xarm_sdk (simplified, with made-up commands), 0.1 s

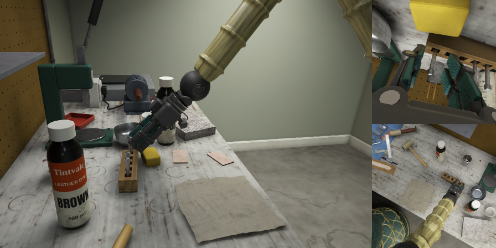R 809 -139 83, 65 28 -71, -40 92 0, 42. Camera 497 531 432, 22 -90 -38, -97 -26 3
arm.set_servo_cartesian([808.7, -139.5, 83.2, -179.7, 45.2, -156.2])
arm.set_gripper_position(321)

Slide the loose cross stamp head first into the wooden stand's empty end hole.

arm.set_servo_cartesian([790.1, -147.6, 110.9, -179.7, 45.2, -156.2])
